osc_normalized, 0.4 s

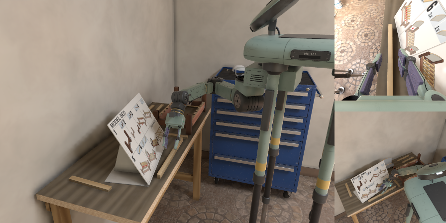R 487 284 76, -18 66 -73, 97 26 0, 40. Base. Camera -106 1187 660, 52 -77 -36, -83 -55 -2

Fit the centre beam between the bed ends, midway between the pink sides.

[-0.019, 0.071, -0.230, -0.001, 0.007, -0.006, 0.34, 0.000, 0.000, 0.000]
